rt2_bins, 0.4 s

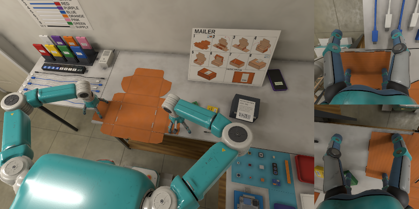R 445 -260 781, 2 -16 -99, 65 75 -11, 126, tips 0 -73 123, 74 0 122, 0 73 123, -72 0 123. L 468 252 782, 1 16 -99, 73 67 12, 126, tips 0 73 123, 73 0 123, 0 -74 123, -72 0 124. Base. Camera 93 -316 1653, 44 20 -87, 20 -97 -13

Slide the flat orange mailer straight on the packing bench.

0 130 133 128 127 128 109 0 128 128 128 127 128 127 128 128 128 128 128 128 127 128 129 128 128 128 0 128 128 128 128 128 128 128 128 128 127 128 128 128 128 128
